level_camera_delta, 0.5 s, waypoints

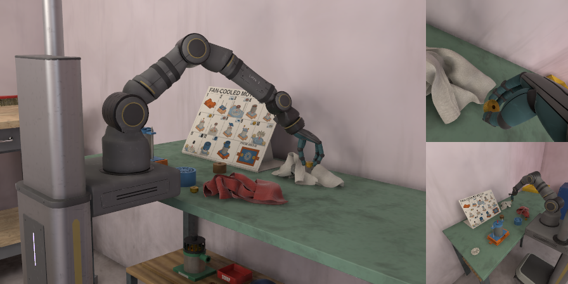R 307 381 1576, 0 100 0, 100 0 2, 18, tips 13 24 105, 20 54 105, 5 54 105. Base. Camera 463, 0 20 98, 100 -1 0

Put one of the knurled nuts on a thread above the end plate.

R384446563500477501485t501513496i499494498m500493498
